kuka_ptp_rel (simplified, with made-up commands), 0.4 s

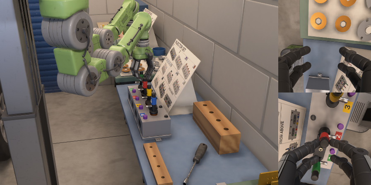R joints -52 8 71 35 116 152 -26, 380 193 181, 0 0 -100, -96 -26 0, 17, tips 18 -16 149, 18 17 147, -18 19 146, -18 -19 147. L joints 50 7 72 39 106 165 -120, 389 567 198, 0 0 -100, 100 9 0, 55, tips 18 36 147, 18 -36 146, -18 -36 147, -18 37 146. Torso joints 714. Base. Camera 131 -1096 682, 16 90 -41, 98 -18 -2

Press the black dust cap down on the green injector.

R: PTP_REL {A1 0.04, A2 0.69, A3 1.06, A4 -1.41, A5 -0.78, A6 0.93, A7 -0.83}
R: GRIP(27.6)
R: SET_thumb({thumb_x 0.1, thumb_y -7.2, thumb_z -0.7})
R: SET_index({index_x 0.0, index_y 6.4, index_z 0.1})
R: SET_middle({middle_x 0.0, middle_y 7.0, middle_z -0.1})
R: SET_ring({ring_x 0.0, ring_y -7.5, ring_z -0.4})
L: PTP_REL {A1 -0.04, A2 0.13, A3 -0.17, A4 0.00, A5 0.01, A6 -0.04, A7 0.07}
L: GRIP(55.2)
